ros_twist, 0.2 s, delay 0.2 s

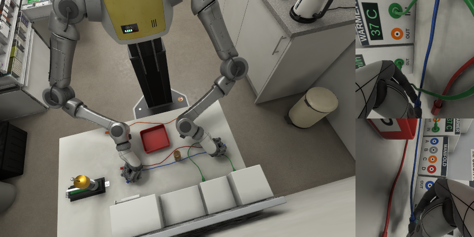R 672 -223 909, 62 -52 -58, 67 74 6, 1, tips 18 38 122, 19 62 124, 7 49 69, -11 46 61. L 636 243 909, -1 81 -58, -100 -5 -5, 3, tips 17 -33 122, 19 -57 124, 7 -49 68, -11 -46 61. Base. Camera 870 1 1811, -44 7 -90, 25 97 -5

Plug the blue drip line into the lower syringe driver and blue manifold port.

right_twist: {linear: {x: 0.056, y: 0.024, z: 0.126}, angular: {x: 0.01, y: 0.00, z: -0.59}}
right_gripper: {position: 0.000}
right_thumb: {thumb_x: 0.000, thumb_y: 0.000, thumb_z: 0.000}
right_index: {index_x: -0.001, index_y: -0.006, index_z: -0.005}
right_middle: {middle_x: 0.000, middle_y: 0.000, middle_z: 0.000}
right_ring: {ring_x: 0.000, ring_y: 0.000, ring_z: 0.000}
left_twist: {linear: {x: 0.058, y: -0.004, z: 0.067}, angular: {x: 0.00, y: 0.00, z: 0.00}}
left_gripper: {position: 0.000}
left_thumb: {thumb_x: 0.000, thumb_y: 0.000, thumb_z: 0.000}
left_index: {index_x: 0.000, index_y: 0.000, index_z: 0.000}
left_middle: {middle_x: 0.000, middle_y: 0.000, middle_z: 0.000}
left_ring: {ring_x: 0.000, ring_y: 0.000, ring_z: 0.000}
cmd_vel: {linear: {x: 0.000, y: 0.000}, angular: {z: 0.00}}
